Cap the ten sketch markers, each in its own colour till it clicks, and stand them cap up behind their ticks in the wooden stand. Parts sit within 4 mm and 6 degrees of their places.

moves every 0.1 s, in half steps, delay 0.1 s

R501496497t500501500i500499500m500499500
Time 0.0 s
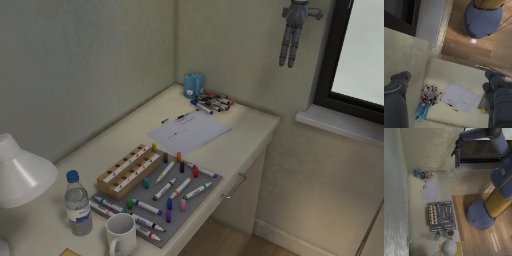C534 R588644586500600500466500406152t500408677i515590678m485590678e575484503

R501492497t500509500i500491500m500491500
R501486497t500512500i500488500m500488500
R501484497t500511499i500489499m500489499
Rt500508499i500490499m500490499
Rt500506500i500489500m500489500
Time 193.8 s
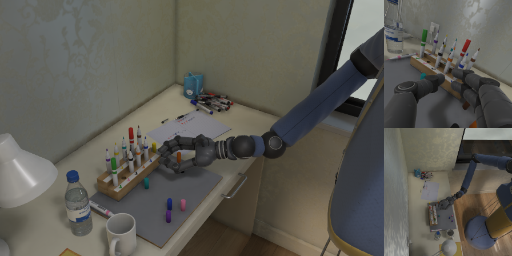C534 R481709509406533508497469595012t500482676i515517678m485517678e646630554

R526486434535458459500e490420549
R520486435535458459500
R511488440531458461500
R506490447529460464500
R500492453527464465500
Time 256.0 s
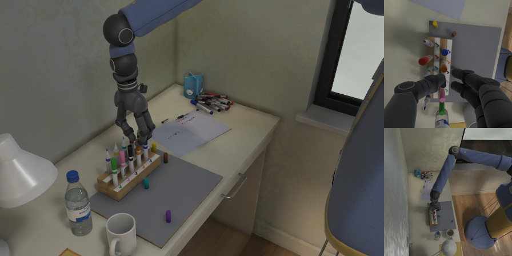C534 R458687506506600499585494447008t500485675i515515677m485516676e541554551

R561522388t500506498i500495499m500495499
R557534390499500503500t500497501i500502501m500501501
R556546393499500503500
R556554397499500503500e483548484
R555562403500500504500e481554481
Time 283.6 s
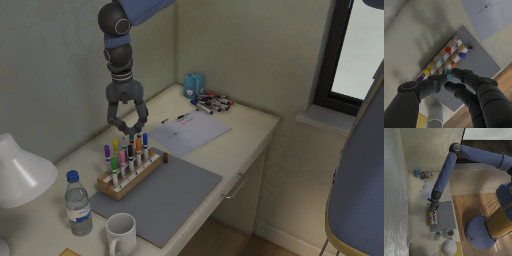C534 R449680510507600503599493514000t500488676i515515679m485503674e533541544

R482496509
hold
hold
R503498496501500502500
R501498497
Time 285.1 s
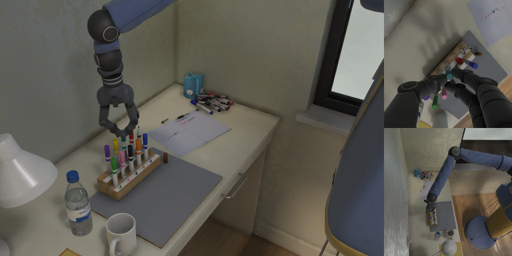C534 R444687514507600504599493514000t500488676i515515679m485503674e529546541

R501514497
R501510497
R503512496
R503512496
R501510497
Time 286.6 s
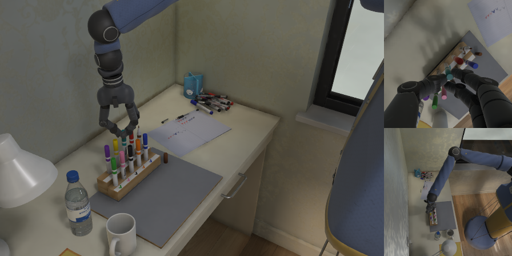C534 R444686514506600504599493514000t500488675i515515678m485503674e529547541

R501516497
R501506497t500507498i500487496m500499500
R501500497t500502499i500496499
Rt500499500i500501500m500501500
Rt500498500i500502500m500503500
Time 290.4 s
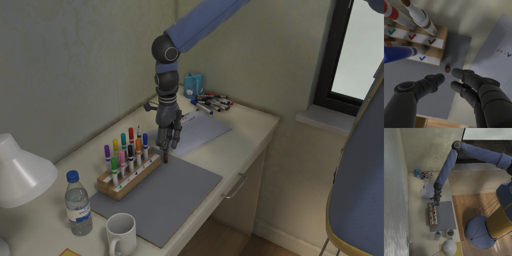C534 R480712532500600499538501593013t500482676i515517678m485516678e562561564

R498510496500500500500
R499524494
R500530496
R501528497
R501520497
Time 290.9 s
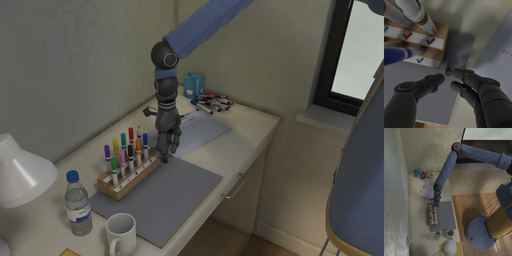C534 R479719532500600499538501593013t500482676i515517678m485516678e560565562

R501512497
R501506497
hold
R501498497
Rt500503500i500496500m500497500
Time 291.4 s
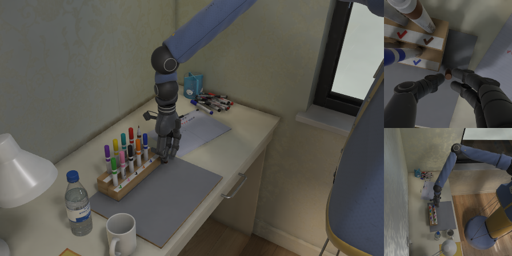C534 R479721532500600499538501593013t500482676i515517678m485516678e560567562

Rt500504500m500496500
Rt500504500i500495500
Rt500499500i500501500m500496500
Rm500496501
Rm500496501
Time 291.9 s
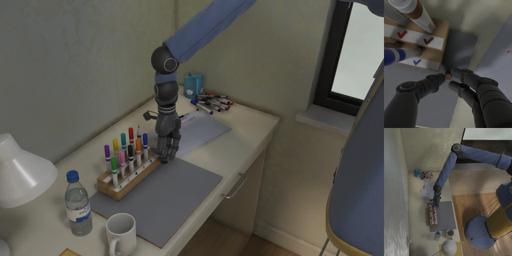C534 R479721532500600499538501593009t500483677i515516679m485511678e560567562

Rm500495500
Rt500504499i500496499m500499499
Rt500506498i500494498m500498498
R501494497
R501488497
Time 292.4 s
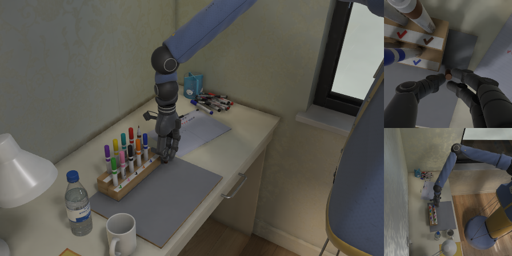C534 R479721532500600499538501593004t500485676i515515678m485507677e560567562

R501478497
R501468497
R501458497t500503499
R501452497
R499468498
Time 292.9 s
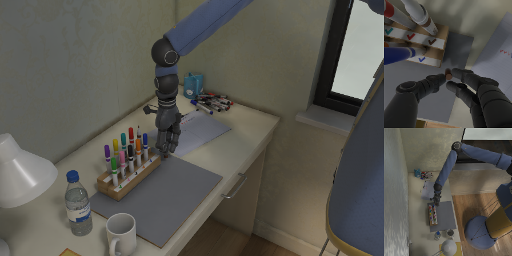C534 R479712531499600499538501593004t500485676i515515678m485507677e562562564

R499488498
hold
hold
R500482496501512497500t500507498i500492497m500497499
R499464494501528497500t500511496i500488496m500494498
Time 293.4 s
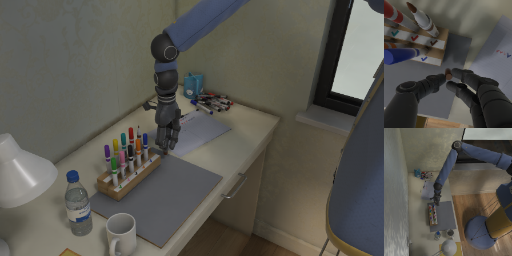C534 R479711532500600499539501592004t500485676i515515678m485507677e562561564

R492442489504542498500t500511495m500494497
R483426482504552495500i500486495m500495498
R473418478504554495500t500509496e474468489
R464420479504554495500i500485494
R453424484507556496500
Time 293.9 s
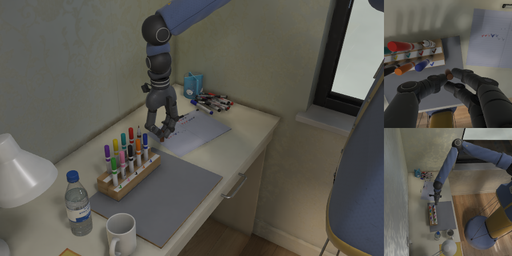C534 R474693528503600501574497567000t500488675i515516679m485501675e561555563

R444432489507556496500
R434450504507554496500
R430466513507552496500e433486459
R443484517505540497500e441476461
R462492514504524500500e461488473
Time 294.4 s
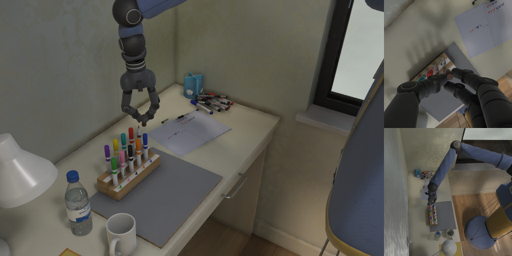C534 R458680529507600504597492521000t500488675i515516679m485501675e548549556

R486496508503510501500
R498496501
hold
hold
R500506496502500499500
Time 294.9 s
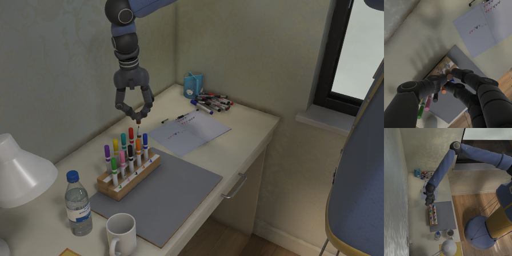C534 R454680531507600504599492514000t500488675i515516679m485501675e543547553

R500512496504500498500
R501514497
R499512498502500499500
R501514497
R503518496
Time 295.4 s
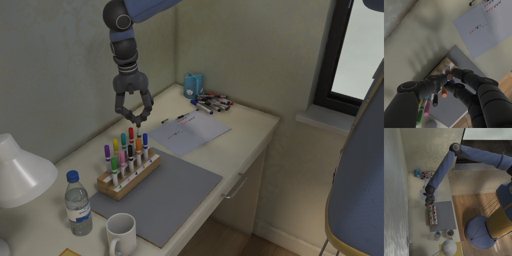C534 R454684531509599506599490514000t500488675i515516679m485501675e541549551

R503524496t500508497i500484493
R501524497
R499518498
R499512498
R501510497
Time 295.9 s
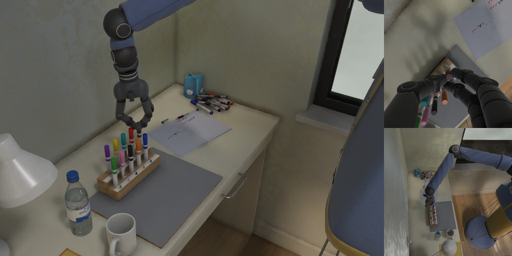C534 R454690531509599506599490514000t500487675i515515678m485501675e540554550

R503512496
R503512496
R504508498
R504500498
R505490497
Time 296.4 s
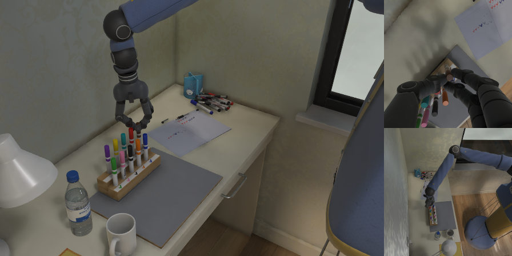C534 R454691531509599506599491514000t500488675i515515678m485501675e539554550

R505480497
R503472496
R501476497
hold
hold
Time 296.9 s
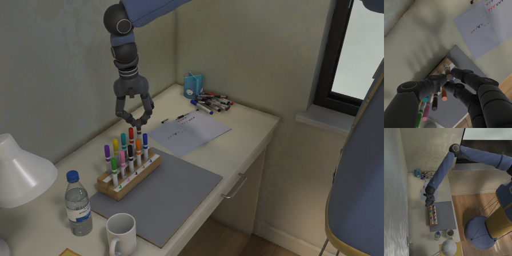C534 R454687531509599506599491514000t500487675i515515678m485501675e541552551

hold
R501508497
R501516497
R501514497
R501506497500500500500t500506498i500488496
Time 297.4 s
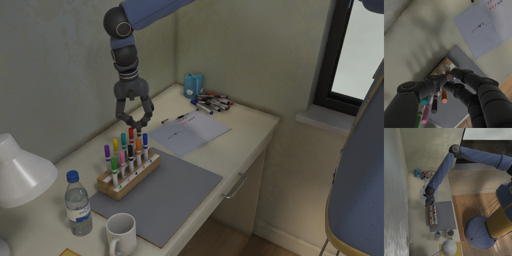C534 R454690531509599506599490514000t500487675i515515678m485501675e540554551

Rt500502499i500496499m500499500
Rt500499500i500501500m500501500
Rt500498500i500502500m500502500
Rt500497500i500503499m500504500
Rt500496500i500503499m500505500
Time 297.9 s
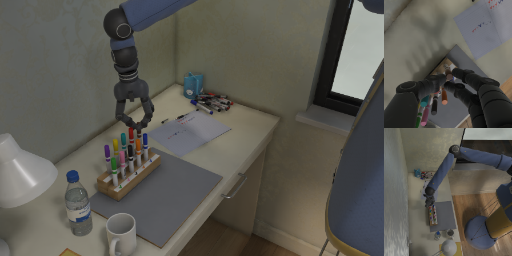C534 R454690531509599506599490514004t500484676i515518678m485503675e540554551

Rt500494500i500504499m500513502
Rt500497500i500502500m500513502
Rt500498501i500499501m500511503
hold
Ri500499500m500503501
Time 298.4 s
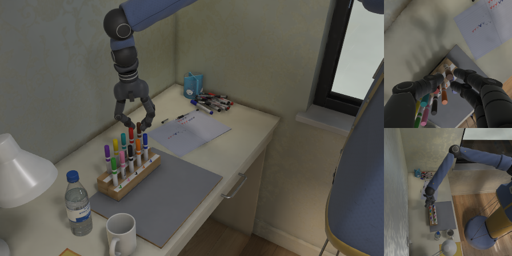C534 R454690531509599506599490514017t500479676i515520678m485517677e540554551

hold
hold
R503486496t500494500i500506500m500507500
R507470496
R522440499t500495500e521464514
R543418504e545448528
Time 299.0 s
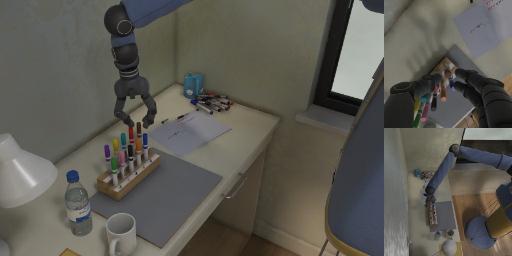C534 R455686531509599506599490514028t500474677i515524678m485524678e541552551

R576418511e570454542
R602430513e594462552
R618450516e603472552
R620470517e605484548
R598490513e582496535
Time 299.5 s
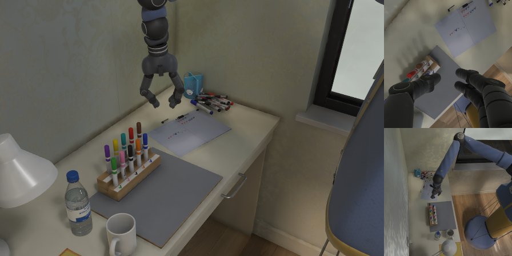C534 R480668535508600506599492514030t500473677i515525678m485525678e563539564

R566500508499502498500
R532504501
hold
hold
hold
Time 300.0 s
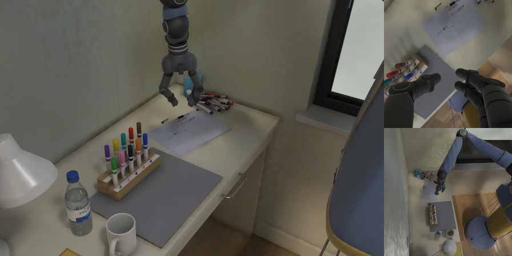C534 R492668537508600506599491513030t500473677i515525678m485525678e577539569

hold
hold
hold
R501496497
hold
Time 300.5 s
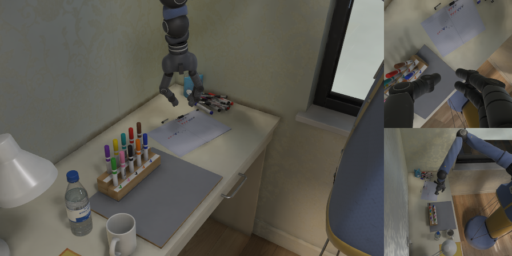C534 R492668537508599506599491513030t500473677i515525678m485525678e577539569

hold
hold
hold
hold
hold
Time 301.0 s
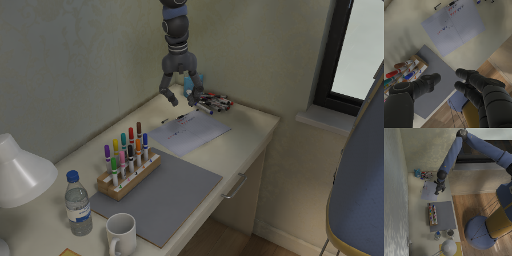C534 R492668537508599506599491513030t500473677i515525678m485525678e577539569

done
